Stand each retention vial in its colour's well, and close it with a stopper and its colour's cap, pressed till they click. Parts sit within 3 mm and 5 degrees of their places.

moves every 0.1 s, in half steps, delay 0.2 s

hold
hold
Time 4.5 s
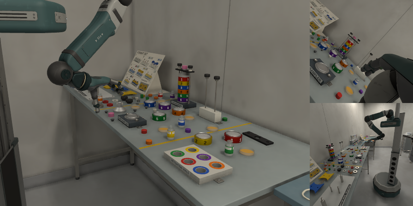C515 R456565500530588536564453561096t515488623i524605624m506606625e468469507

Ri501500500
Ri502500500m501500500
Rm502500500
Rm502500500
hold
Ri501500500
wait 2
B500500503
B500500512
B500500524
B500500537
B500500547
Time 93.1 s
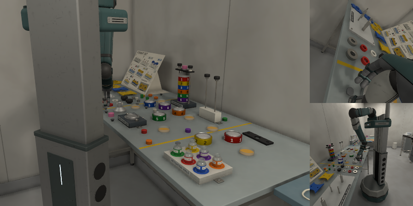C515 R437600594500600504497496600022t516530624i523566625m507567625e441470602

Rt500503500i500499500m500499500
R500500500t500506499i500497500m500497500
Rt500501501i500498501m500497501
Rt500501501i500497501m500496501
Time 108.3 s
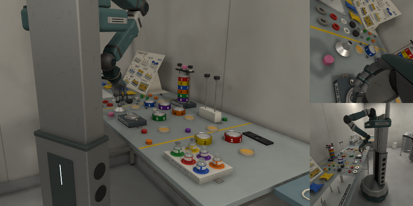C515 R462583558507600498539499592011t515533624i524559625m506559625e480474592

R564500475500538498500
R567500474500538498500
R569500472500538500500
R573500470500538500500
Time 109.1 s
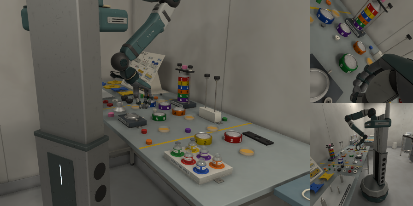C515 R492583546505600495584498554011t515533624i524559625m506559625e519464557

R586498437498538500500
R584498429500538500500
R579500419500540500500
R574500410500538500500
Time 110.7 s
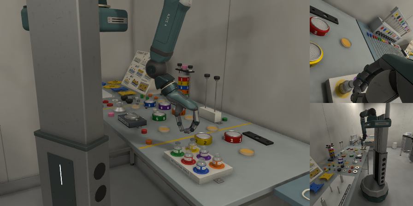C515 R528583468498600493589499455011t514533624i524559625m506559625e515444473

R497518419500516500500
R496522449500510500500
R498516476
hold
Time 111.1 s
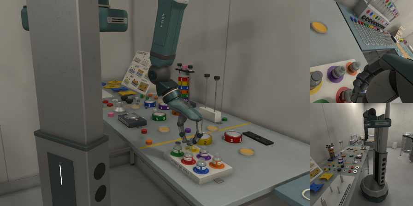C515 R527587452497600493583499444011t514533624i524559625m506559625e509446464

R498500498500500500500
hold
R500502500
R502510502
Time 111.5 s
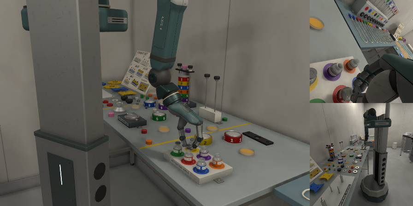C515 R527587451497600493582499443011t514533624i524559625m506559625e509447463

R502518502t501507499i499496499m500496499
R500516502t500502500i500499500m500499500
Rt500499500i500501500m500501500
Rt500497500i500503500m500503500
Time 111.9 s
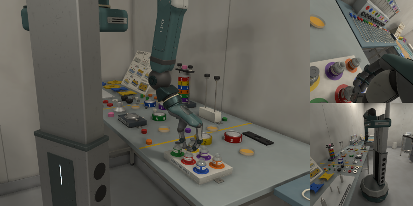C515 R527590451497600493583499443012t514532624i524559625m506560626e509450463

Rt500497500i500504500m500504500
hold
Rt501499500i500503500m500503500
Rt501499500i500502500
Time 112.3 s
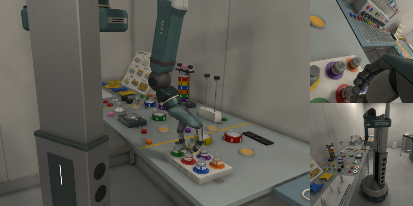C515 R527590451497600493583499444018t514529624i524562625m506563626e509450463

Ri500502500
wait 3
R502482496502502498500
R507468493504506498500
R516476481508514495500
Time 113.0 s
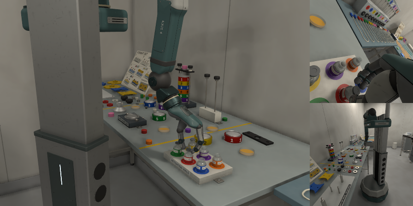C515 R528589451497600494582499443022t515528624i524565625m506565626e509449463

R520496478511518493500
R516510481508514495500
R507518493
R500522498
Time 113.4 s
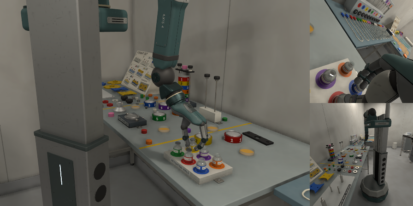C515 R531587447500600500576500435022t515528624i524565625m506565626e508446462

R498524502
R498528502
R498534500t501498501
R500534498
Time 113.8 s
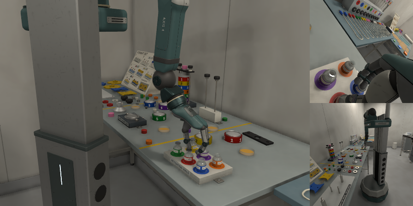C515 R531589447500600500576500435020t515530623i524565625m506565626e508448462

Rt501496502
hold
Rt501495503
R498528500t502495503
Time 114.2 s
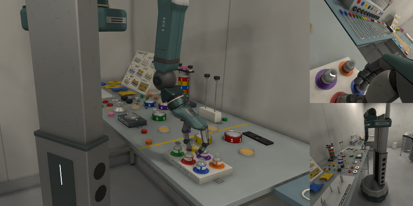C515 R531589447499600501576501435020t514530623i524565625m506565626e508448462

R498506504t502495503
R497482514498496498500t502490503i500503500m500504500
R498470550496490498500t502489502
R497466586496482498500t500496500
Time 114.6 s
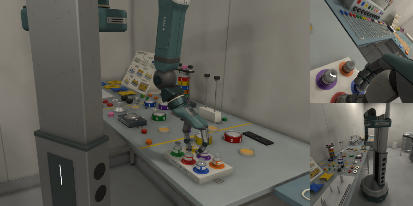C515 R531588448499600501576501435022t515528625i524566625m506565626e508448462

R497480608498476498500t499502499
R498492612500474498500t499504498
R500500614500472500500
R500500616500470500500
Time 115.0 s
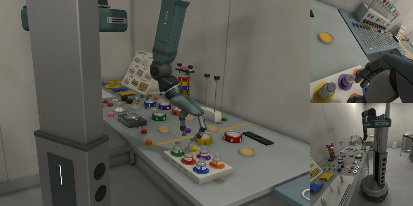C515 R530583468500600499585499447030t515524625i524568625m506569626e515443473

R498500618500470498500
R496500618500468498500
R494502616500468500500
R494502616502466500500
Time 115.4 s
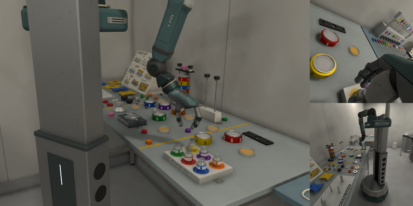C515 R530583488501600499593499464029t515525624i524568625m506569626e522445485

R490500618502464498500
R486500619500462498500
R484500617500462500500
R482502615502462500500
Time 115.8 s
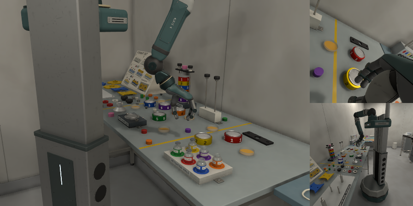C515 R528583511502600499599498488029t515525624i524568625m506569626e528447505

R478500615502462498500
R474500612502462498500
R472500610502462500500
R468502610502462500500
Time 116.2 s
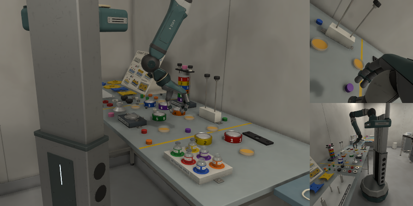C515 R523583536503600500598497519029t515525624i524568625m506569626e527449533

R464500609502460500500
R460500609502460500500
R456500609502462500500
R452500608502462500500
